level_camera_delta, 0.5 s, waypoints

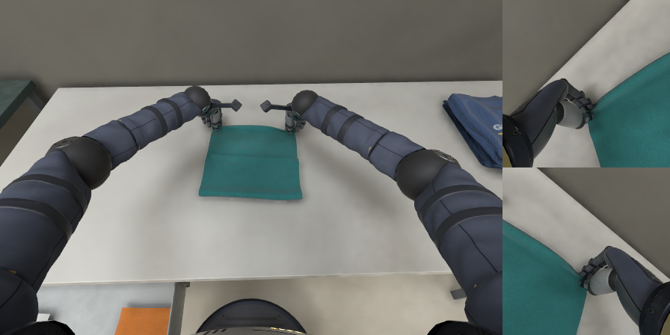R 133 591 595, 0 100 1, 7 -2 100, 2, tips 15 37 125, 21 54 126, 4 54 126, -13 47 122, -27 48 109. L -121 592 613, 0 100 2, -7 2 -100, 1, tips 15 -36 125, 23 -53 126, 4 -51 127, -13 -47 122, -28 -49 109. Base. Head 0 54. Camera 1410, 0 81 59, 100 0 0

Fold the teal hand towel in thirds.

R500465484499500500498t506540478i498475488m501488494r500500500l500500500 L498463483499500500499t505461479i496523488m501515492r500499500l500500500 B500500500 E500499
